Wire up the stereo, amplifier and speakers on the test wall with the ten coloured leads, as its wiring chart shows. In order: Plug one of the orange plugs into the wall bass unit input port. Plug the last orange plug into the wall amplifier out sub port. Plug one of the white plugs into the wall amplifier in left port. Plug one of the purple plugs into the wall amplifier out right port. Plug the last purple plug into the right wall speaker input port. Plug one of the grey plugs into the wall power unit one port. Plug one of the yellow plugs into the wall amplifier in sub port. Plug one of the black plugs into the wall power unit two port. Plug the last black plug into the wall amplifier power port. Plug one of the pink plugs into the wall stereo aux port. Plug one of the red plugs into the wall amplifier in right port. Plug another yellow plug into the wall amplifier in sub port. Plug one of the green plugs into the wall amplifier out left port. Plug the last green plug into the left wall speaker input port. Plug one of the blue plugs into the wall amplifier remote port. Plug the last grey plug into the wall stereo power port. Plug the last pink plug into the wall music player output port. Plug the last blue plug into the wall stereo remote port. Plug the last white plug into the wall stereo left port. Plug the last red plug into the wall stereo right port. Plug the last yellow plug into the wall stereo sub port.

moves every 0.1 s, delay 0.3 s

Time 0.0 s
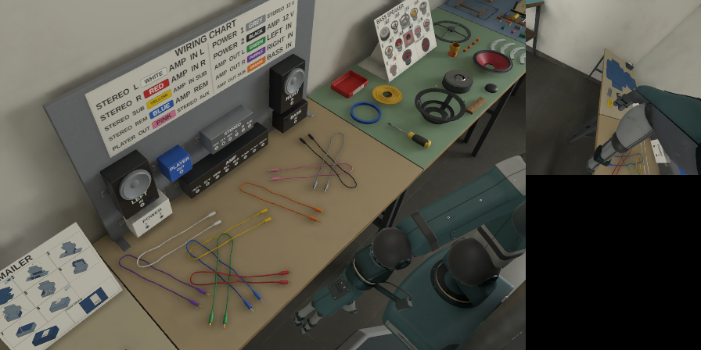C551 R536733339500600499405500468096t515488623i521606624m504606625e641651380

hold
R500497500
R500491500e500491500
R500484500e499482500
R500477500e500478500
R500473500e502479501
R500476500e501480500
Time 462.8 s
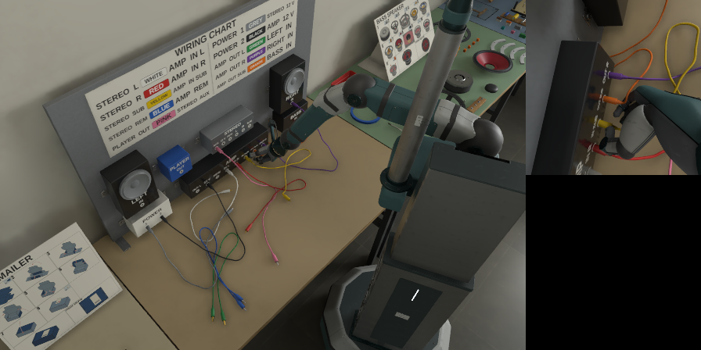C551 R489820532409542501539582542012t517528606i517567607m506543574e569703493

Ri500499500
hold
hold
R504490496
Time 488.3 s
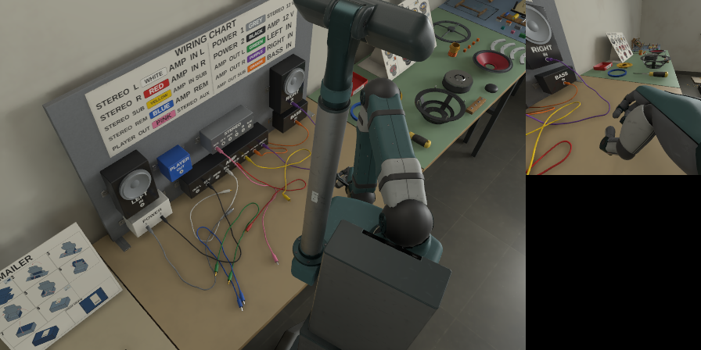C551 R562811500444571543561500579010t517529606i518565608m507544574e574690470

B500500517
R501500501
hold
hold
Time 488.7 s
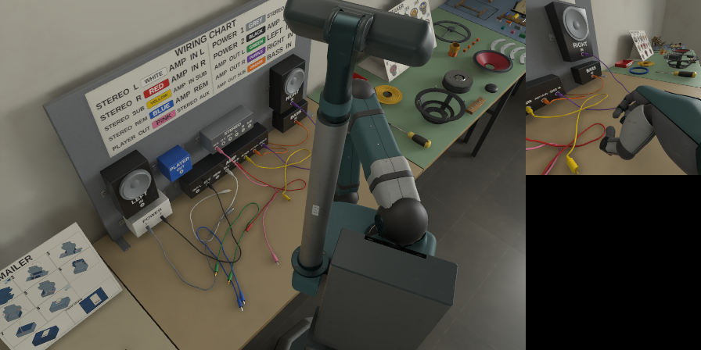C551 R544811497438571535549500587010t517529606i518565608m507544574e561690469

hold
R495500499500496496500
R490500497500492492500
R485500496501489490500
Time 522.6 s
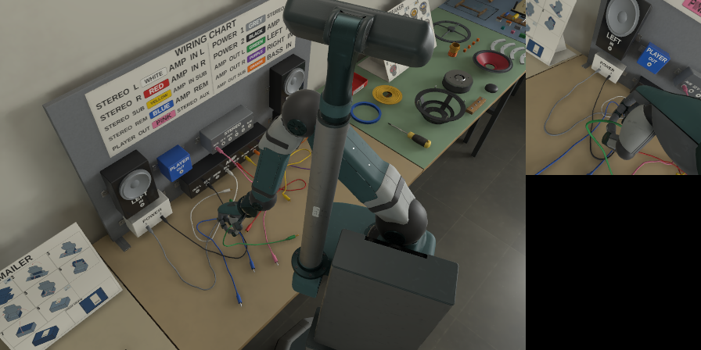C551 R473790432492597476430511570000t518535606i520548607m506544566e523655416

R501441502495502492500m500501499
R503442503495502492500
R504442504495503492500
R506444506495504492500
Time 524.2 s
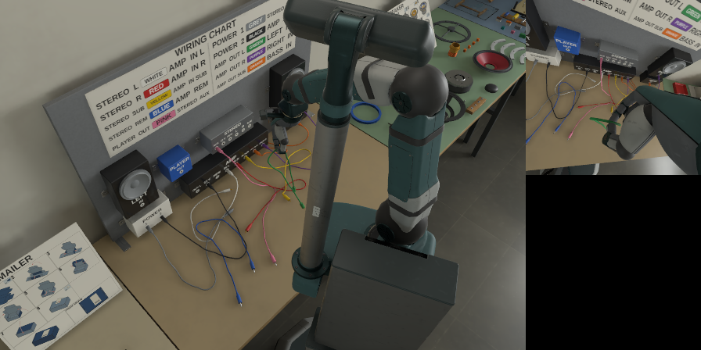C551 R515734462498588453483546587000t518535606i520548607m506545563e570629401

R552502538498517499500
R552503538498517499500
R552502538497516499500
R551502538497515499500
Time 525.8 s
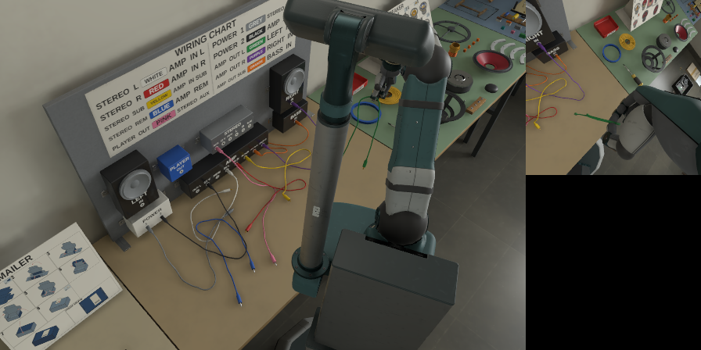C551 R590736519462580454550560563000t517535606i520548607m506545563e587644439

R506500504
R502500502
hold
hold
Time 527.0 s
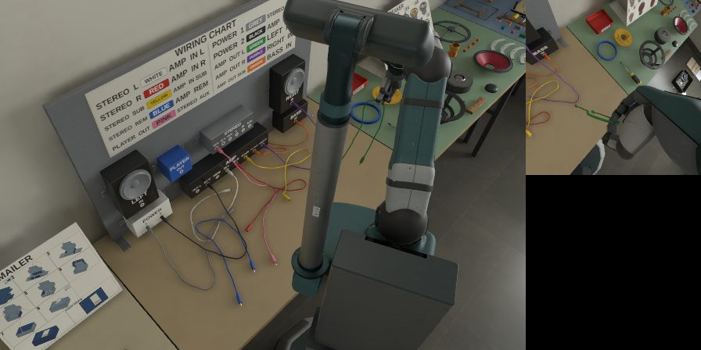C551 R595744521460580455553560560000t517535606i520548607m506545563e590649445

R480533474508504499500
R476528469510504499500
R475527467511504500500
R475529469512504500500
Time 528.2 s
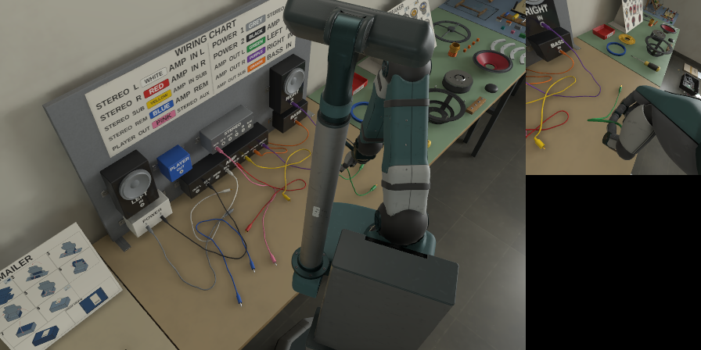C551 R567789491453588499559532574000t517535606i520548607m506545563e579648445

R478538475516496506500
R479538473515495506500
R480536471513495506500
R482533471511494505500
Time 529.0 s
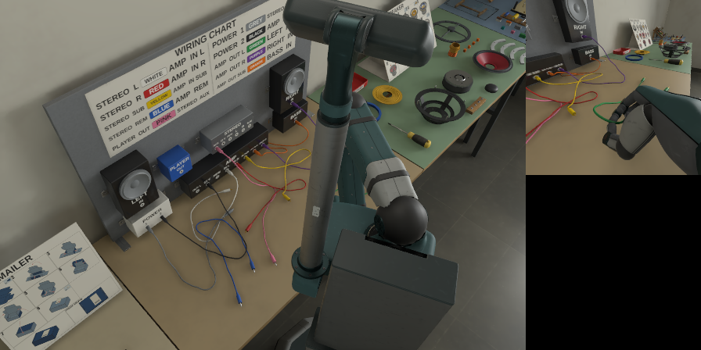C551 R548820469439575527546505589000t518536606i520548607m506545563e558701471

R495518489503497501500
R500514496501499501500
R503510501500501500500t501506498
R503505502500501500500t500502499i500500498m500500502
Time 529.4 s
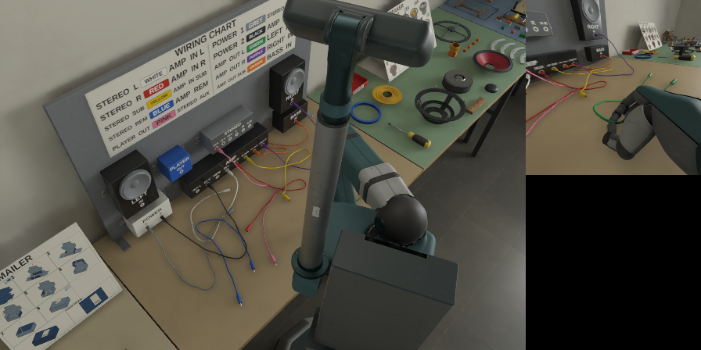C551 R543829461435571527538500592000t518536606i520548607m506545563e551721469

Rt500494500i499512500m500500505
Rt500489501i498518500m500498508
Rt500489502i498520501m500499509
Rt499493502i498512501
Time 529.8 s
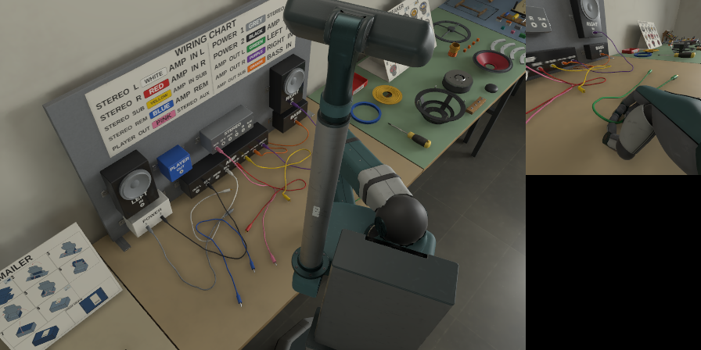C551 R544833461435571528539500592000t517536605i520549607m506545564e551727468

Rt500497500
hold
Rt500500499m500500501
R500498500
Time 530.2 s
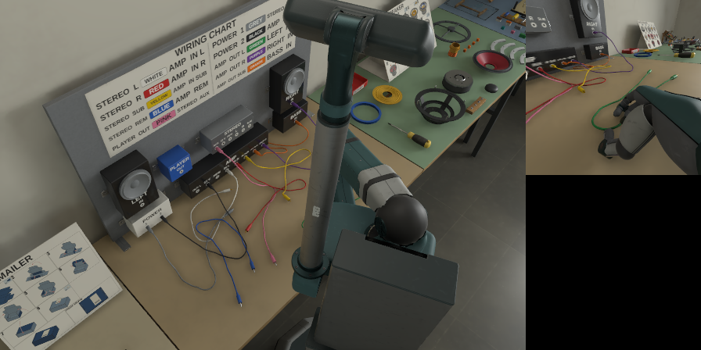C551 R544833461435571528539500592017t517524607i517570608m506543573e551727468

R500495500
R500490500
R500484500
R500475500
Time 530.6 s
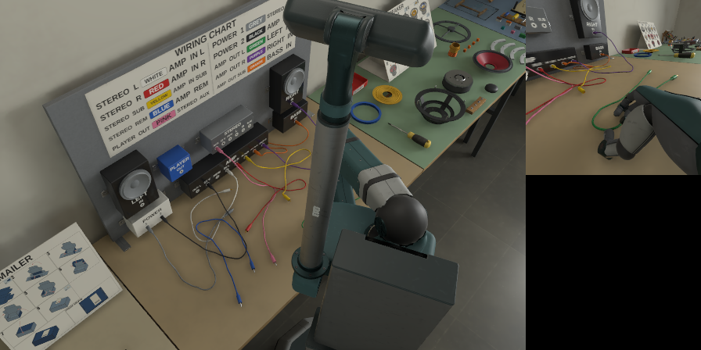C551 R544832461435571528539500592018t517524606i517570608m506543574e551727468

R500471500
R500481500
hold
R500499499
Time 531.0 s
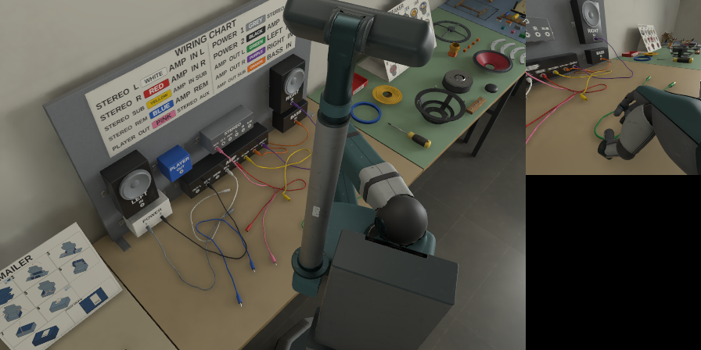C551 R544824461435571527539500592018t517524606i517570608m506543574e551720469

hold
R499500501t501505500i501495500
R492500508501497498500t500502500i500498499m500500499
R483499516502493496500t500504500i500496500m500501500
R475498523502491494500t499500500i500498500m500500499
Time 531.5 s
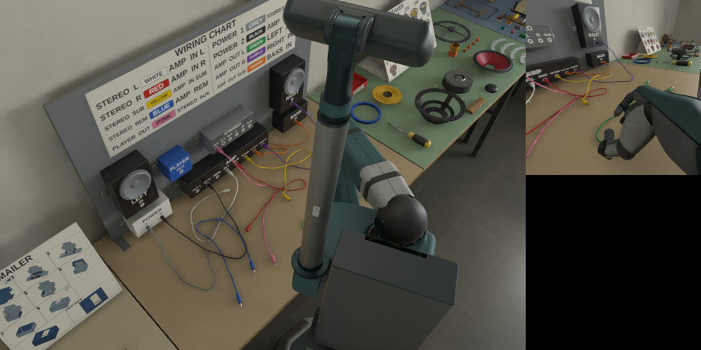C551 R544820461435571528539500592018t517524606i517570608m506543574e551715469

R470497526503489493500t500502499i501496499m500500498
R462496524504485491500t500499500i500499500m500500501
R456496521506482488500t500502499i500497499m500500499
R455495513507480486500t500500501i500499500m500500501
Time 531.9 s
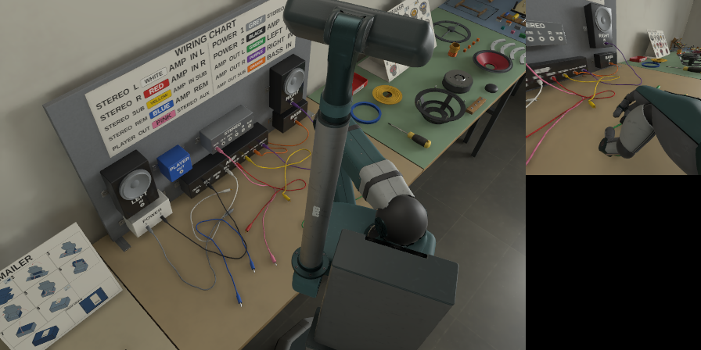C551 R538820467437574524531496595012t517528606i517566608m506544574e547709468

R457494504508479486500t500503499i500497499m500500499
R462494496509479486500t501500501i500501501m500500501
R466495490510479486500
R468495487511479486500t500499501
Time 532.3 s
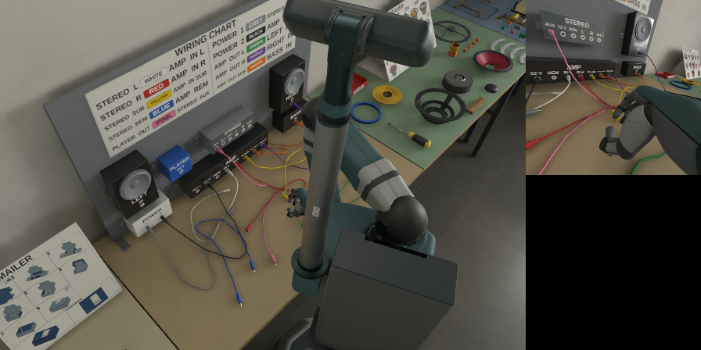C551 R520819476445582515503484599010t517529606i518564607m506544573e538697462

R468495487511479486500m500500501
R469495487511479487500
R470495486512479487500
R472496485513479487500
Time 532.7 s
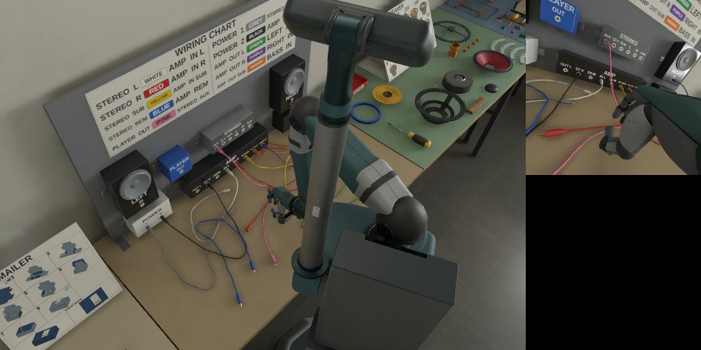C551 R505817473460591513468473591010t518529606i518565608m506543574e529691454

R473496484513479488500
R474496484513480489500
R475496485514480489500
R475496486514480489500
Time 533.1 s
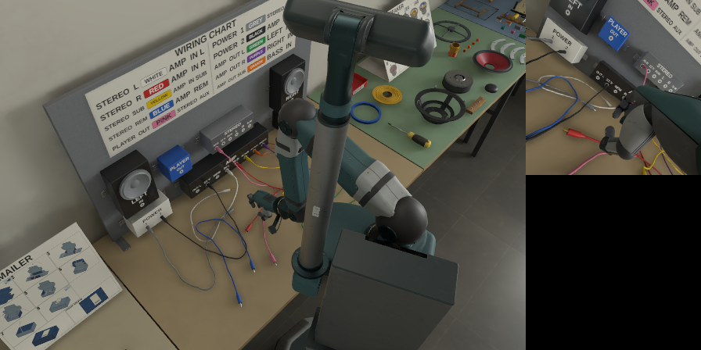C551 R493815467475595520435468569010t517529607i518565608m506543574e522687446

R473495488515480489500
R471496489515480489500
R470497490515480489500
R469496492516481490500
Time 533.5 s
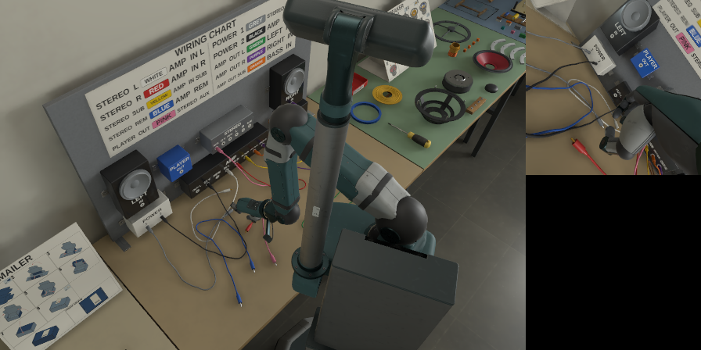C551 R482814462483593533413470539010t517529607i518565608m506543574e516684438

R467496494516481491500
R468497495515483492500
R470498495514484492500
R471502495513485493500
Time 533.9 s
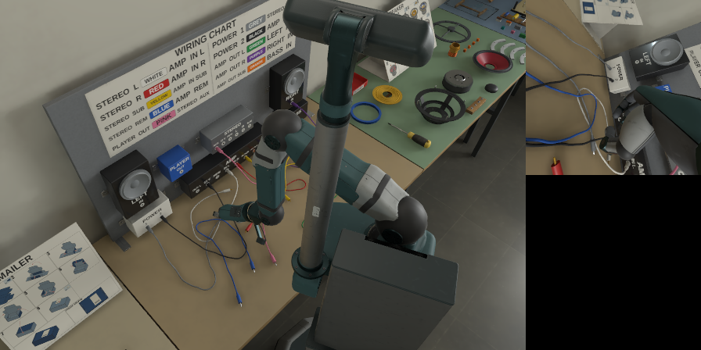C551 R470812459486585550402481504010t517529607i518565608m506543574e512683431

R473507496511488495500
R478515498507492497500
R484521498503496499500
R488522498
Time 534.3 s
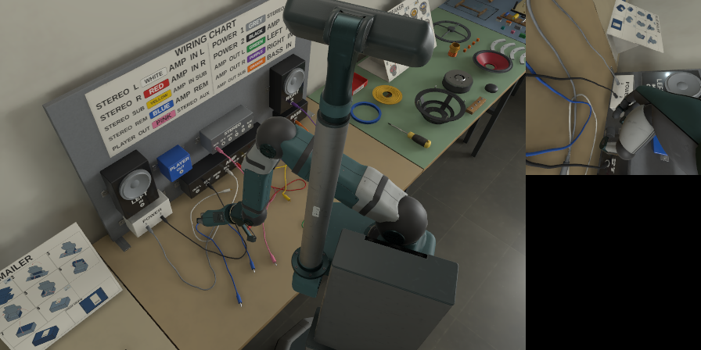C551 R456811458481574564403495477010t517529607i518565608m506543574e509684426

R491518498500499500500
R494512498
R497508499
R498505499
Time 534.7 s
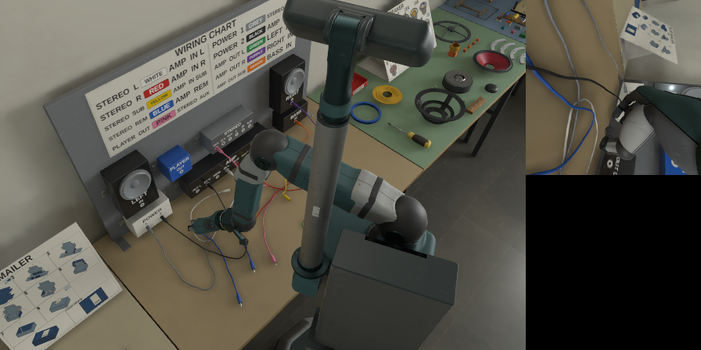C551 R448819458478571567405500469010t517529607i518565608m506543574e505693425

R499502499
hold
hold
hold
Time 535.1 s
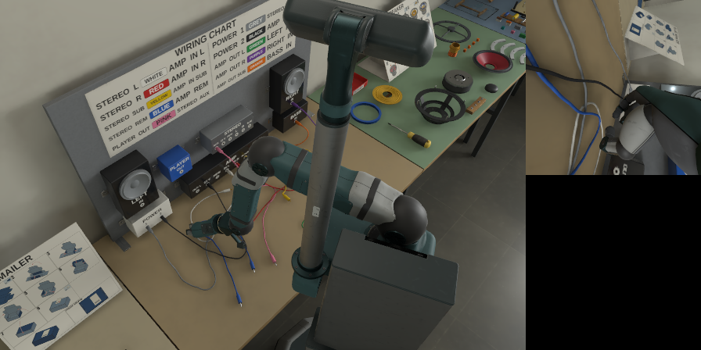C551 R446823457478571567405500469010t517529607i518565608m506543574e504698425

R499509500500500500500
R498518499
R498520499
R499517499
R500513499
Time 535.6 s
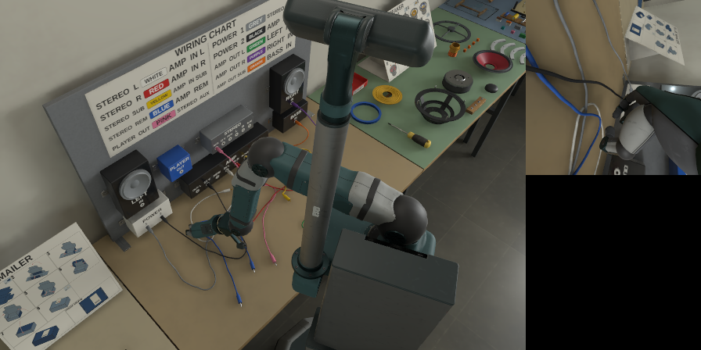C551 R446825457478571567405500468010t517529607i518565608m506543574e504699425

R500510499t500505500i500495500
hold
hold
Rt500502500
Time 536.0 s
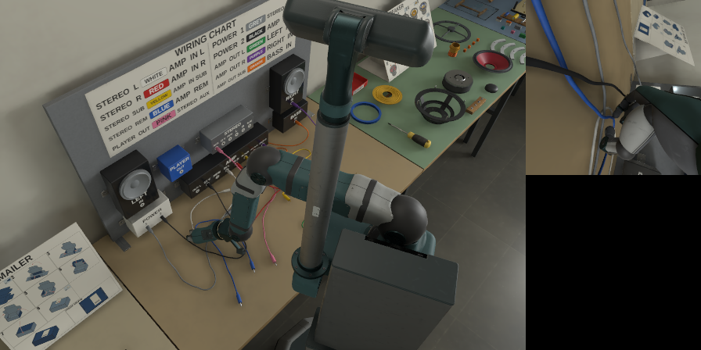C551 R445833457478571567405500468010t517529607i518565608m506543574e503707425

Ri500499499
Rt500502499
Rt500498499i500497499
Rt501500498i501495498m500500498
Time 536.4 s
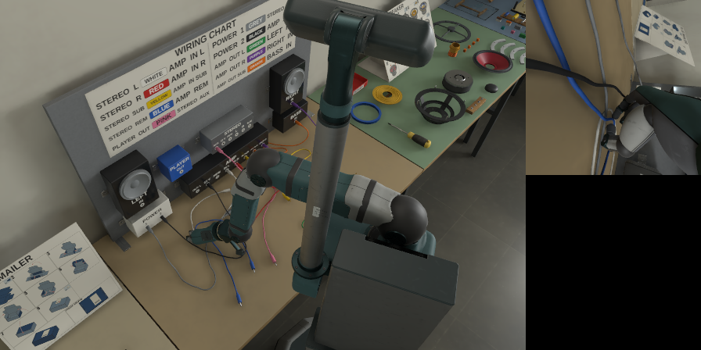C551 R445833457477571567405499468004t517534607i518562608m506543574e503708425

Rt500502500i500495500m500501500
Rt500503501i500499500m500500501
Rt500503501i500501500m500500501
hold
hold
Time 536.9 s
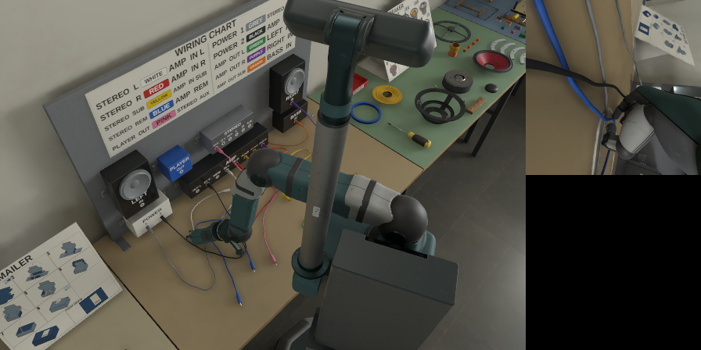C551 R445833457477571567405499468003t518534605i518561608m506544573e503708425

R502503500t500499500
Rt500499499i500498499
Rt500501500i501496500
Rt500502500
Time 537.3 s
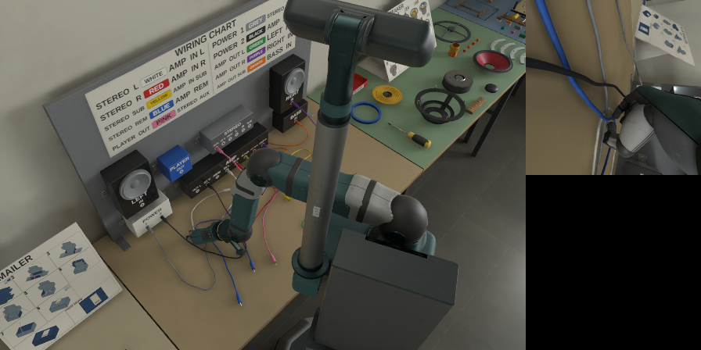C551 R445833457477571567405499468001t518537606i518563607m506544574e503708425

Ri500500501
Ri500501500
hold
Rt500501500
Rt500497500i500498500
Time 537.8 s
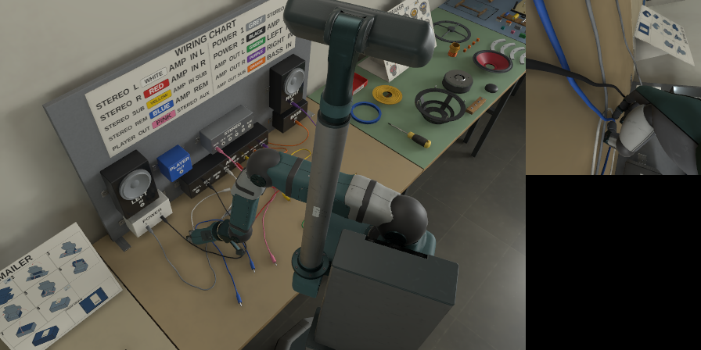C551 R445833457477571567405499468000t518538606i518562608m506543574e503708425

Rt500500499i500496499m500500498
Rt500502497i501494497m500500497
Rt500504497i501494497m500500497
Rt500501501i500501501m500500502
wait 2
Rt500502501
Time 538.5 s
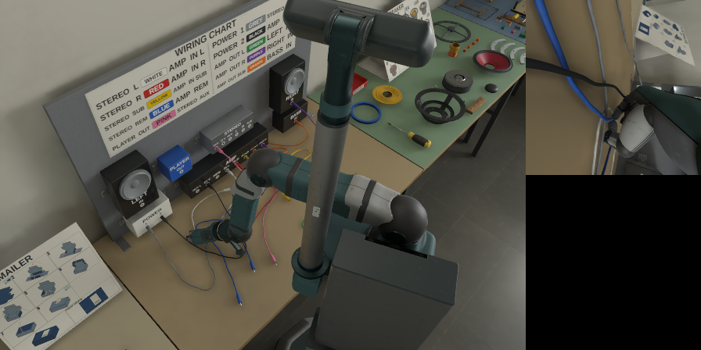C551 R445833457477571567405499468000t518540604i518560606m506544571e503708425

hold
Rt500503500
Rt500503500
hold
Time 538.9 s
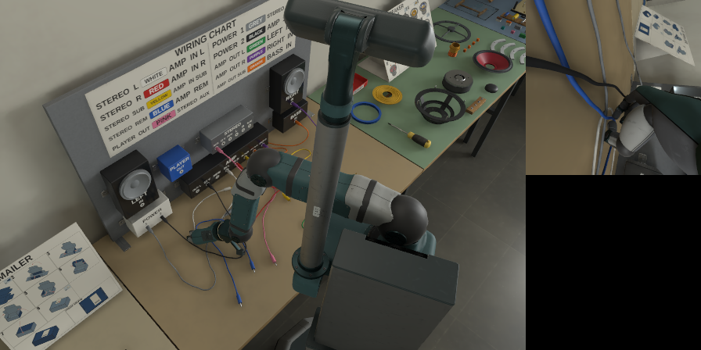C551 R445833457477571567405499468000t518540606i518561607m506543574e503708425

Rt500503500
Rt500503500
Rt500503500
Rt500499499i500500501
Rt500502498i500497499m500500499
Rt501504496i501495498m500500497
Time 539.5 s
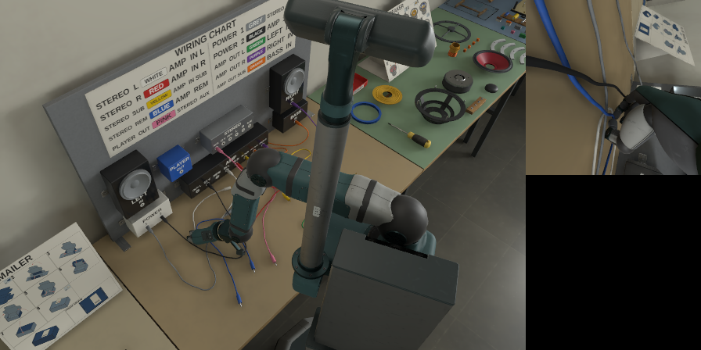C551 R445833457477571567405499468000t518544606i518561607m506543574e503708425

Rt501506497i501494498
R501502501m500500497
R500497501m500500497
R499490502m500500497
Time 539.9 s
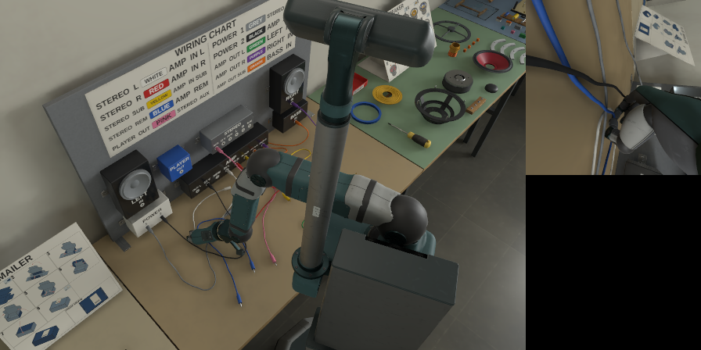C551 R445833457477571567405499468000t518545605i518560606m506543572e503708425

R496480503498501500500m500500497
R495471503495503500500t500505497i501495498m500500497
R494463503492506500500m500500497
R493457504489508499500m500500497
